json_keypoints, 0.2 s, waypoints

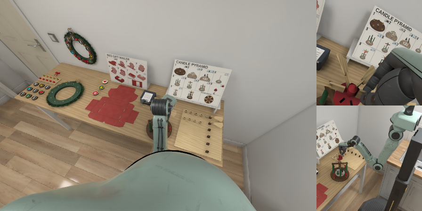R 539 123 293, 9 10 -99, 97 -22 6, 0, tips 20 46 148, 22 64 150, 8 54 76, -13 52 67. Base. Camera 100 23 936, 57 18 -80, 30 -95 0
{"arm": {"points": [529.1, 110.5, 412.3, 529.6, 125.3, 292.8, 549.1, 120.9, 294.0], "thumb": [20.1, 45.8, 148.2], "index": [22.2, 63.6, 150.4], "middle": [7.8, 54.1, 75.8], "ring": [-13.4, 52.0, 67.2]}, "base": [0.0, 0.0, 0.000]}

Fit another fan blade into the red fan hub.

{"arm": {"points": [533.1, 107.2, 404.1, 530.1, 123.9, 284.8, 549.7, 119.8, 285.5], "thumb": [22.7, 56.0, 145.1], "index": [24.2, 52.8, 147.2], "middle": [7.8, 53.1, 77.0], "ring": [-13.4, 52.1, 67.2]}, "base": [0.9, 0.0, 0.001]}
